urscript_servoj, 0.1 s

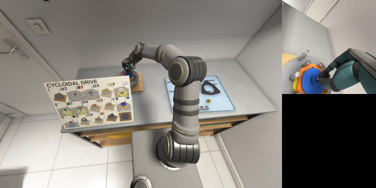R joints 9 37 29 85 13 34 -51, 569 186 145, 0 1 -100, 61 79 1, 6, tips 12 27 104, 13 53 105, 5 38 53. Torso joints 531. Base. Head -6 57. Camera 10 152 690, 55 -6 -83, -10 -99 0
servoj([0.1630, 0.6457, 0.5060, 1.4760, 0.2249, 0.5910, -0.8893])
rq_move(236)
set_thumb([0.012, 0.027, 0.104])
set_index([0.013, 0.053, 0.105])
set_middle([0.005, 0.038, 0.053])
set_torso([0.531])
set_base([0.000, 0.000, 0.0000])
set_head([-0.1032, 0.9872])

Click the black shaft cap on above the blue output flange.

servoj([0.1619, 0.6503, 0.5059, 1.4779, 0.2249, 0.5846, -0.8899])
rq_move(255)
set_thumb([0.014, 0.044, 0.098])
set_index([0.016, 0.038, 0.099])
set_base([0.000, 0.000, -0.0002])
